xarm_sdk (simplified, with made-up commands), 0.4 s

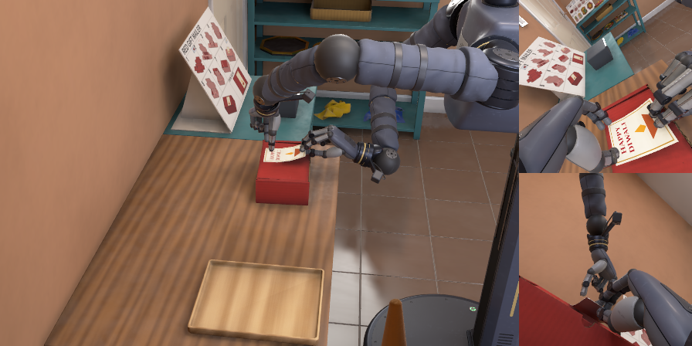R 472 -34 893, 94 5 -34, 34 1 94, 0, tips 15 42 124, 24 53 125, 7 53 124, -11 43 56, -22 42 51. L 565 -28 913, -1 0 -100, -20 98 0, 37, tips 15 -21 124, 24 -73 125, 6 -73 125, -10 -40 66, -22 -39 60. Base. Camera 361 1552 1763, 13 -85 -51, -99 -15 0
right.set_servo_cartesian([472.4, -33.7, 892.9, 109.8, -0.7, 93.0])
right.set_gripper_position(0)
right.move_thumb(15.2, 41.8, 123.7)
right.move_index(23.8, 52.6, 124.8)
right.move_middle(7.1, 52.8, 124.5)
right.move_ring(-10.5, 43.2, 55.6)
right.move_little(-22.1, 42.0, 50.7)
left.set_servo_cartesian([564.8, -27.9, 913.1, -179.9, -0.3, -168.4])
left.set_gripper_position(325)
left.move_thumb(15.1, -20.9, 124.2)
left.move_index(23.5, -72.6, 125.1)
left.move_middle(6.3, -72.7, 125.4)
left.move_ring(-10.1, -40.4, 66.5)
left.move_little(-21.7, -39.1, 59.9)
base.move(0.0, 0.0, 0.0)

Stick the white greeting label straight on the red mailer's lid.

right.set_servo_cartesian([472.3, -32.5, 893.2, 109.9, -0.6, 93.1])
right.move_thumb(15.3, 53.0, 119.7)
right.move_index(22.2, 46.2, 122.3)
right.move_middle(6.1, 46.2, 120.8)
right.move_ring(-10.7, 43.5, 55.5)
right.move_little(-21.4, 41.2, 51.5)
left.set_servo_cartesian([562.8, -27.4, 881.1, -179.6, -0.2, -168.3])
left.set_gripper_position(322)
left.move_thumb(14.5, -21.4, 125.0)
left.move_middle(6.2, -72.8, 125.4)
left.move_ring(-10.1, -40.4, 66.6)
left.move_little(-20.7, -39.2, 59.1)
